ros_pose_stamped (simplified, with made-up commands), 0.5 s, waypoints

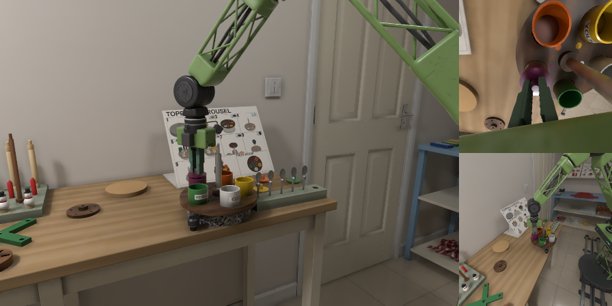R 827 179 104, 0 0 -100, -99 -11 0, 13. Base. Camera 168 758 376, 66 -72 -23, -74 -67 0
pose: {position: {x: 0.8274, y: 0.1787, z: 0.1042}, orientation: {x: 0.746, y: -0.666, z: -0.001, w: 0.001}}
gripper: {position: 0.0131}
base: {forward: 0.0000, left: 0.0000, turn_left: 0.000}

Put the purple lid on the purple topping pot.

pose: {position: {x: 0.8268, y: 0.1782, z: 0.0984}, orientation: {x: 0.744, y: -0.668, z: -0.001, w: 0.001}}
gripper: {position: 0.0282}
base: {forward: 0.0001, left: 0.0002, turn_left: 0.000}
